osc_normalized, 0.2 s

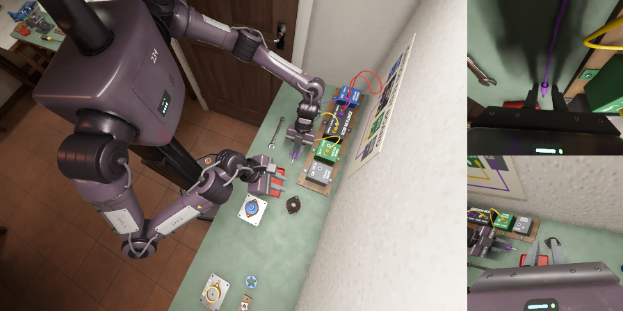R 464 -158 1086, 66 0 -75, 0 -100 0, 23. L 521 38 878, -10 -51 -85, 96 -29 6, 26. Base. Camera 442 -338 1759, -20 36 -91, 98 14 -16

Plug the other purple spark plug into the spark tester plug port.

[0.000, 0.000, 0.000, 0.000, 0.000, 0.000, 0.58, 0.002, 0.001, -0.014, 0.000, 0.000, 0.000, 0.53, 0.000, 0.000, 0.000]
